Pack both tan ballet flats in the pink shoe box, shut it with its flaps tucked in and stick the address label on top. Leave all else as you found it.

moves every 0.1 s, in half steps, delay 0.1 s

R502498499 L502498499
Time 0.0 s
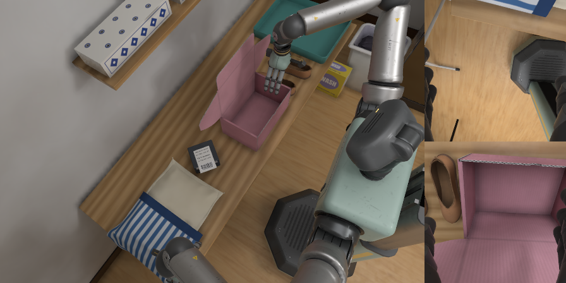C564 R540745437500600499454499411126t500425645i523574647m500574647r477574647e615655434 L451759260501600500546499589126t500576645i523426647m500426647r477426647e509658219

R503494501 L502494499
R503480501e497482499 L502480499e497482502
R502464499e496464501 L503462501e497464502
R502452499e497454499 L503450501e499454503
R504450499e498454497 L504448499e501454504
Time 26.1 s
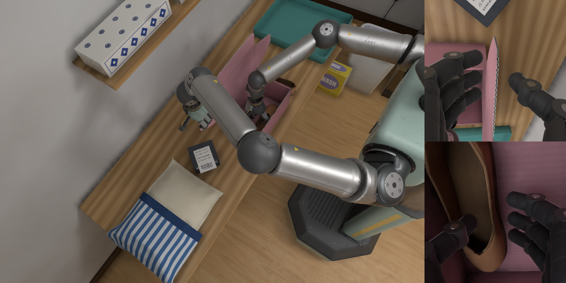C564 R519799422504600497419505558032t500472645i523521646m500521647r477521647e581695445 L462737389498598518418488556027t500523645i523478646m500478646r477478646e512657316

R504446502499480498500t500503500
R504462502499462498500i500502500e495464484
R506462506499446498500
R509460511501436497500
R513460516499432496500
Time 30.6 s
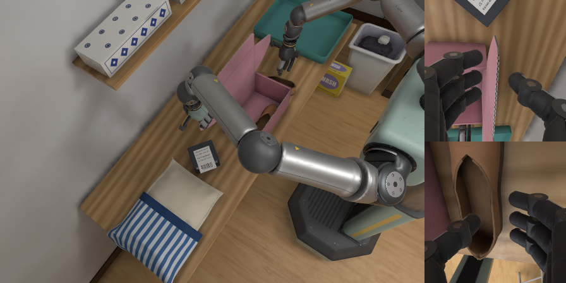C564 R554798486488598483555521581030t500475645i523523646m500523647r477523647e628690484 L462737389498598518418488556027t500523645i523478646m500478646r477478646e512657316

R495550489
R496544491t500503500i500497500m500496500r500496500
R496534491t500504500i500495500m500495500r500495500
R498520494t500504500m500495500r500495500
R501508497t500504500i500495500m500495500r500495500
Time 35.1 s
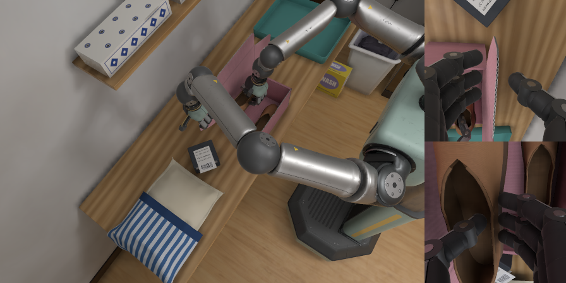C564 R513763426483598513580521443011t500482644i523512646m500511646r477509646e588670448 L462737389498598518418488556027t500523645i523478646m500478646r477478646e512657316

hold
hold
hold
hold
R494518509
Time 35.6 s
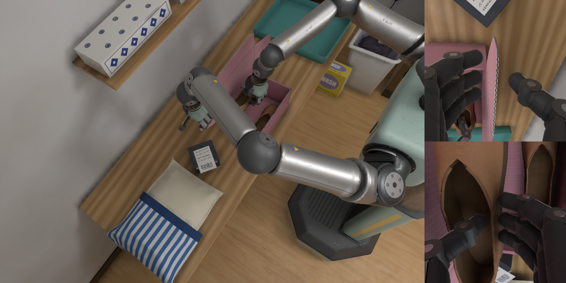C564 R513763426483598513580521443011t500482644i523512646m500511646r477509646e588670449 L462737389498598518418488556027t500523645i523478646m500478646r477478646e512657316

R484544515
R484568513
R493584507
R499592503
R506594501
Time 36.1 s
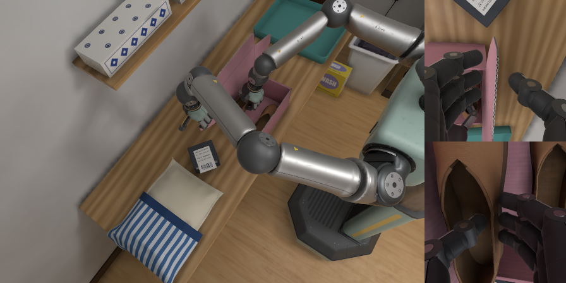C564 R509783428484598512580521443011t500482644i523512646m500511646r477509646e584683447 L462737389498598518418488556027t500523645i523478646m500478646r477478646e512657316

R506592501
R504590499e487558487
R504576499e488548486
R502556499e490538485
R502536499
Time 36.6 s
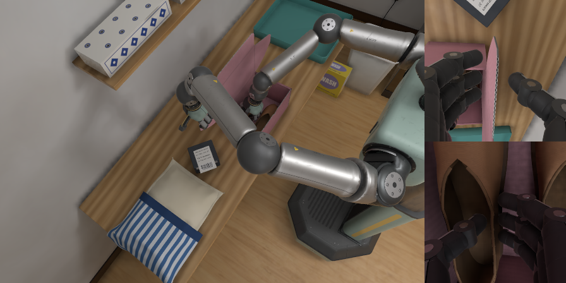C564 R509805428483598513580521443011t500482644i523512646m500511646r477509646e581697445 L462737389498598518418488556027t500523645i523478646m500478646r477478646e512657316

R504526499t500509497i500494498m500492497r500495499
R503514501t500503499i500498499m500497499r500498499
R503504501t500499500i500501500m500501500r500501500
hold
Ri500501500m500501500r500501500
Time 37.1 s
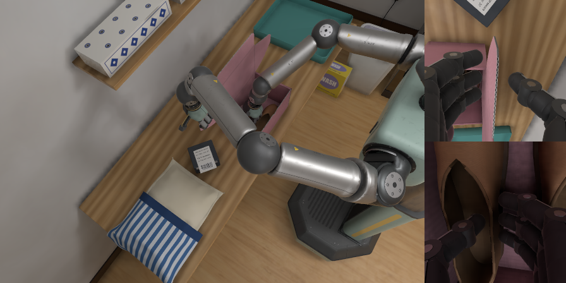C564 R509809428483598513580521443015t500480645i523513646m500512647r477510647e581700444 L462737389498598518418488556027t500523645i523478646m500478646r477478646e512657316

Rt500500499i500501500m500501500r500501500
Rt500498500i500503500m500503500r500503500
Rt500495500i500507500m500508500r500507500
Rt500494500m500508500r500509500
Rt500496500r500509500
Rt500499500r500508500
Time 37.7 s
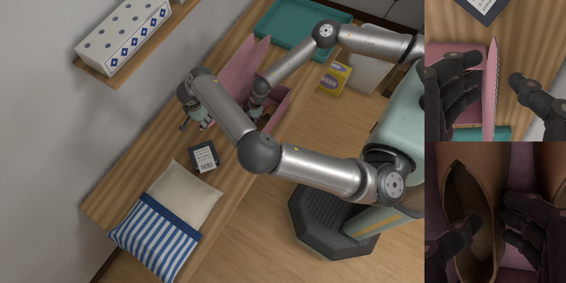C564 R509809428483598513580521443026t500475645i523520647m500519647r477517647e581700444 L462737389498598518418488556027t500523645i523478646m500478646r477478646e512657316

Rt500502500r500506500
hold
Rt500503500
hold
R503486501r500501500
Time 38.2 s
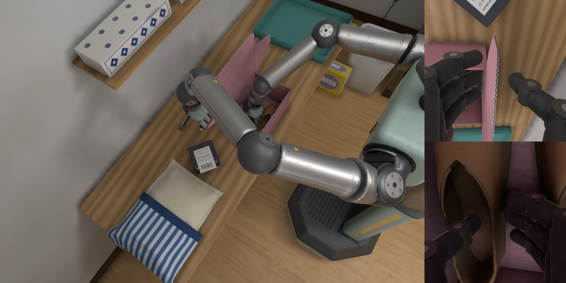C564 R509809428483598513580521443027t500477645i523521647m500521647r477523646e581700444 L462737389498598518418488556027t500523645i523478646m500478646r477478646e512657316

R503464501
R503434501r500499500
R504410499r500498500
R508398504497500499500t500499500i500501500
R515402512r500499500
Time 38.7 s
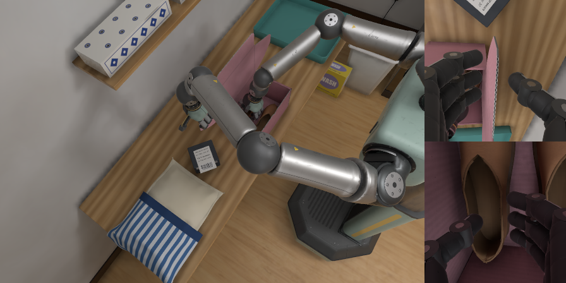C564 R510791428483598512580521443026t500477645i523521647m500521647r477522646e583688448 L462737389498598518418488556027t500523645i523478646m500478646r477478646e512657316

R530408524496500501500
R545410540493500500500m500501500
R554410553493500500500e562440555
R560414559494500499500
R561418563494500499500
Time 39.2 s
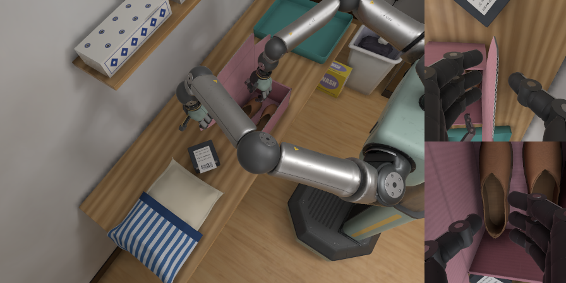C564 R521766440483598507580519443028t500477645i523522647m500522647r477522646e599672462 L462737389498598518418488556027t500523645i523478646m500478646r477478646e512657316

R558422567494500499500
R554426572494500499500
R551430574494500499500
R547430582493500500500
R541434585493500500500e556466513
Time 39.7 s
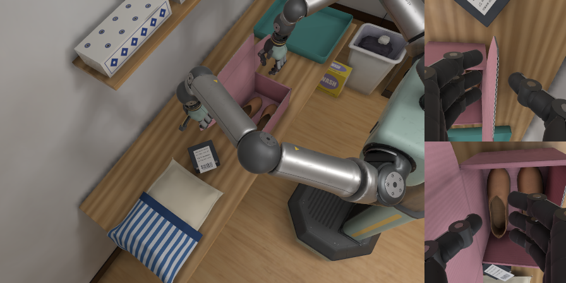C564 R535746460482598501580515442028t500477645i523522647m500522647r477522646e620663473 L462737389498598518418488556027t500523645i523478646m500478646r477478646e512657316

R534442592494500499500e542462501
R524444599494500499500e527472497
R513460599496500501500
R500480598497500499500
R493498584
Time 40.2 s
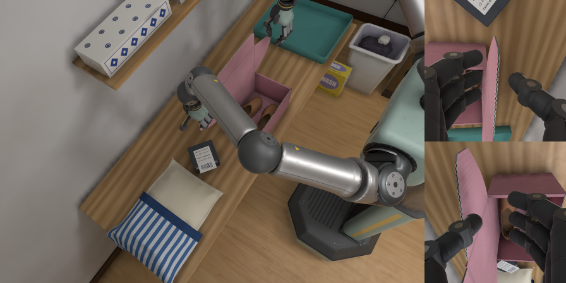C564 R540734487482598496580512441028t500477645i523522647m500522647r477522646e626657474 L462737389498598518418488556027t500523645i523478646m500478646r477478646e512657316

R490510561500500500500
R493510536
hold
R502498499
hold
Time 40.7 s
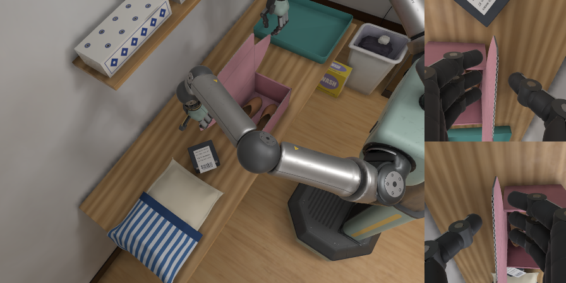C564 R538736496482598496580512441028t500477645i523522647m500522647r477522646e622659473 L462737389498598518418488556027t500523645i523478646m500478646r477478646e512657315

hold
hold
hold
R501500497
hold
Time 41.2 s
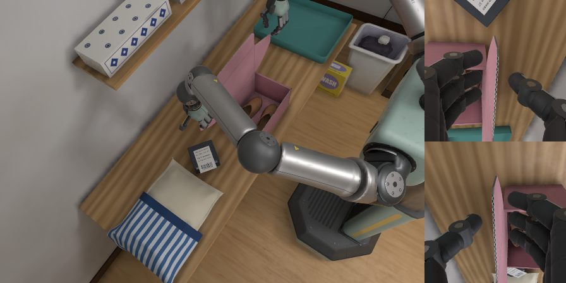C564 R538736496482598496580512441028t500477645i523522647m500522647r477522646e622659473 L462737389498598518418488556027t500523645i523478646m500478646r477478646e512657316

R502500496
hold
hold
R498518497 L502518506
R493538497 L500538512e486534519
R492552498 L499552513e483542518
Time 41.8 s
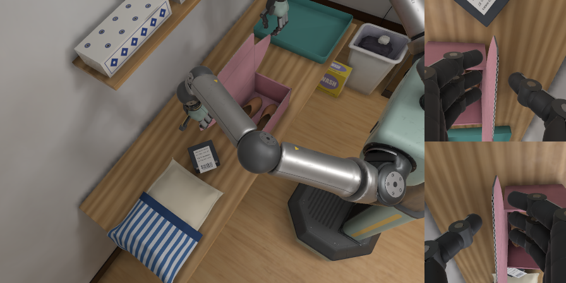C564 R537739496482598496580512441028t500477645i523522647m500522647r477522646e621662473 L462739390498598518418488556027t500523645i523478646m500478646r477478646e511660317

R489554498t500501500i500498500m500497499r500499500 L499554510t500499500i500501500m500501500r500501500
R492546496t500504500i500495500m500494499r500495500 L501546509t500496500i500505500m500505500r500505500
R497532495i500495500m500494500 L503534505
R502518496t500504500i500495500r500495500 L503518501t500496500i500505500m500505500r500505500
Rt500504500i500495500m500496500r500495500 Lt500496500i500505500m500505500r500505500
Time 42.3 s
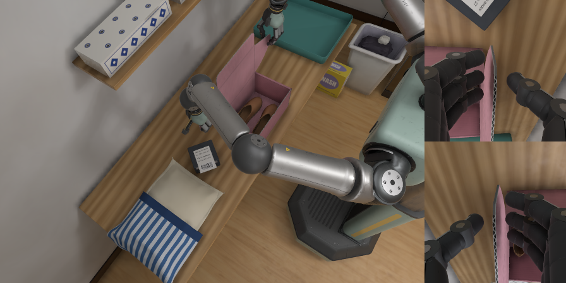C564 R534751496483598496580512441020t500479645i523518647m500517647r477518646e619667475 L462752393498598518418488556021t500520645i523482647m500482647r477482647e508666318

Rt500504500i500495500m500495500r500495500 L503498498t500496500i500505500m500505500r500505500
Rt500504500i500495500m500495500r500495500 Lt500496500i500505500m500505500r500505500
Rt500504500i500495500m500495500r500495500 Lt500496500i500505500m500505500r500505500
Rt500504500i500495500m500495500r500495500 Lt500496500i500505500m500505500r500505500
Rt500504500i500495500m500495500r500495500 Lt500496500i500505500m500505500r500505500
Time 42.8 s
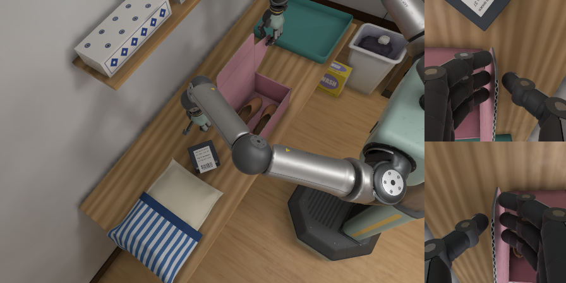C564 R535752496482598496580512441009t500485645i523511647m500511647r477511647e619667475 L462752393498598518418488556009t500515645i523489647m500489647r477489647e508666318

Rt500504501i500494500m500495500r500495500 Lt500496500i500505500m500505500r500505500
Rt500504501m500495500r500495500 Lt500496500i500505500m500505500r500505500
Rt500504500r500496500 Lt500496501
Rt500504498i500498499m500498499r500499499 Lt500497499i500501499m500502499r500502499
Rt500509495i500495497m500495497r500496497 Lt500491495i500504497m500504497r500505497
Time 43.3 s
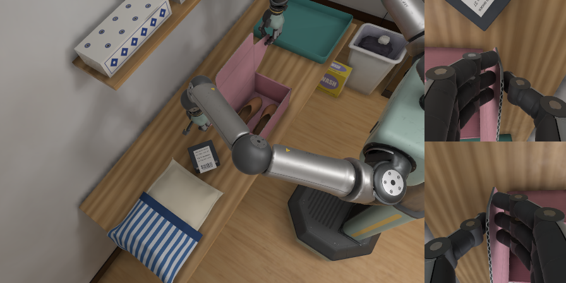C564 R535751496482598496580512441000t500488646i523506647m500506647r477506647e619667475 L462752393498598518418488556001t500512646i523494647m500494647r477493647e508666318

R503498498500504500500t500515492i500492496m500493496r500493496 L505500497500498500500t500486492i500507496m500507496r500508496
R514498488500516500500t500515492i500492496m500492496 L515498490500486500500t500486492m500508496r500508496
R526496478501530502500t500515493i500492497r500492497 L530496483500470500500t500486493i500507497m500508497r500509496
R535496465501540502500m500492497 L542496480500458500500
R536496457501548502500 L551496479500452500500i500506498
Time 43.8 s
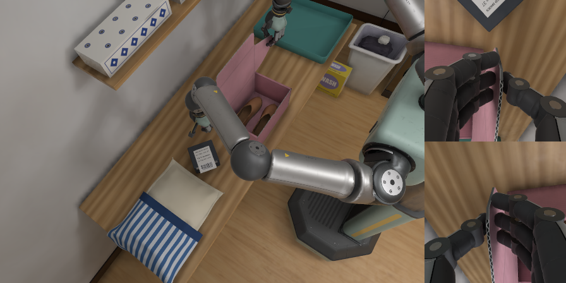C564 R539752492482598500566512426000t500489644i523505647m500505646r477506646e626668478 L467752390495598517408488539000t500510644i523496646m500494646r477493647e507666312

R530496454501552502500e523500509 L552496485500450500500
R526498452498552501500e512498504 L554498491500448500500
R521498448498552501500e503498501 L555498497500446500500
R517498446500552500500e490490492 L556498502500446500500
R512498445500552500500e480480484 L557498506502448499500e503490519
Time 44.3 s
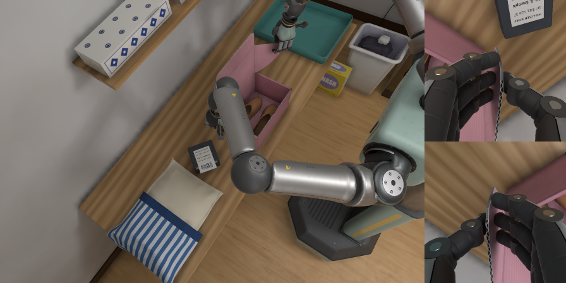C564 R546751479484598509523512404000t500489645i523505647m500505647r477505646e630666479 L481752387487598512401488490000t500511644i523496646m500494646r477494647e507667307

R507498445500552500500e472474480 L555498512502448499500e511478531
R502498444501552502500e464474474 L554498517500448500500e512474544
R497498445501552502500e458482472 L552498521500448500500e515474552
R491498446498552501500e452478467 L549498528500448500500e520474559
R486498449498550501500e449478462 L546498530500448500500e523474564
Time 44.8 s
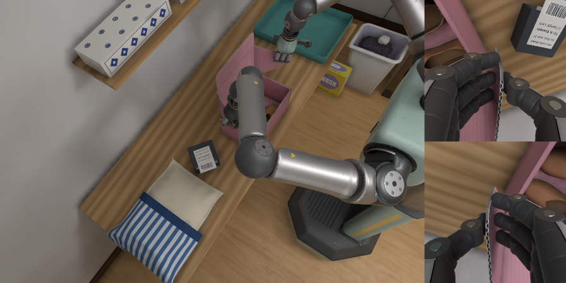C564 R546752465490598515474512404000t500489645i523505647m500505647r477505646e622659472 L495752392482598505417488445000t500511644i523496646m500495646r477494647e511659317

R480498448501552502500e444478455 L544498534502446499500e522484567
R480500451502550503500e445486457 L539500534503450501500e523488564
R484506453504544507500e459498470 L536506529505456504500e522488552
R493514459507536514500e473508484 L534514519509464511500e513498534
R513532465516522525500 L537532502518476524500e498508511
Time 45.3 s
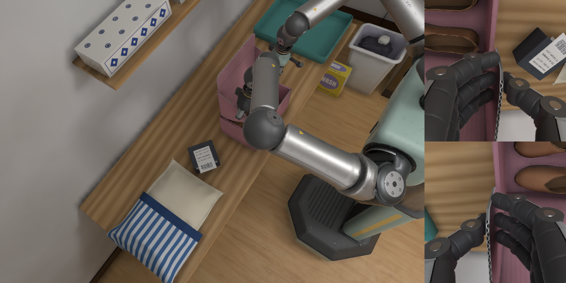C564 R541753452492597522436512424000t500489645i523505647m500505647r477505646e610657464 L505754400478597500449488415000t500511644i523496646m500495646r477494646e516655331

R530548469525508534500 L540548484525490534500e491516501
R537556476527496537500 L532556472527502537500e492520505
R535558484527490535500 L524558470524508537500t500489495i500504498m500506497r500507497
R530552495526486528500 L513552472517512534500t500496498i500501499m500502499r500502499
R523540502521486522500 L505540478513514527500t500501500i500499500m500499500r500499500
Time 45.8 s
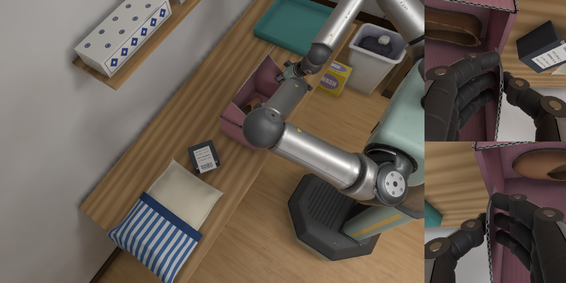C564 R549767448463583542434509425000t500489645i523505647m500505646r477505646e607662464 L512768394448583521451491413000t500511644i523495646m500494646r477494647e515661335

R514522503515490512500 L503522486508510516500
R504506499 Li500499500m500499500r500499500
Lt500501500i500499500m500499500r500499500
Lt500503500i500497500m500497500r500497500
R501500502500500500500 Lt500508500i500491500m500491500r500491500
Lt500506500i500490500r500492500
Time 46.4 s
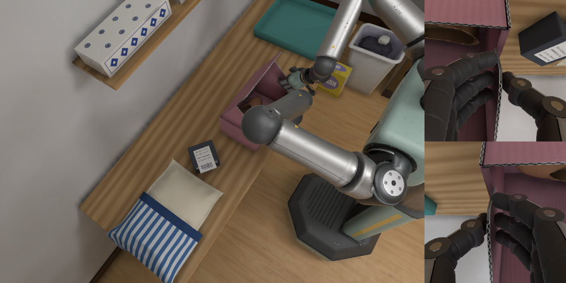C564 R551770448457578545437510423000t500489645i523505647m500505647r477505646e605664464 L512771393444578526448490415005t500514644i523492646m500491647r477491647e515663337

Li500493500m500494500r500495500
L508494497t500501500
L524484489
Rt500516492i500492496r500494497 L541474478
L550464474t500499500e530454514
